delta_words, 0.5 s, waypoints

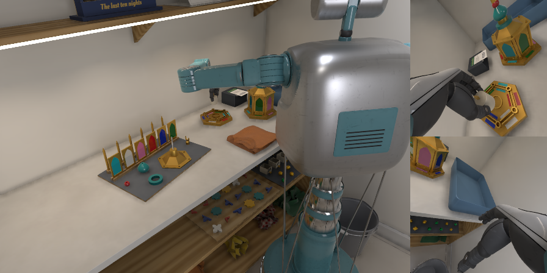R 662 591 1333, 0 100 0, -8 0 100, 96, tips 15 -12 123, 21 106 124, 4 106 125. L 14 588 1441, -1 100 -1, -35 -1 -94, 31, tips 16 -22 124, 21 -69 125, 4 -68 125. Base. Camera 733, -3 50 87, 100 6 0

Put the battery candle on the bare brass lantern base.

R right 0 L right 9 down 60 away 31 ccw 3 close 15t501488498i500508498m500503499 B500500500
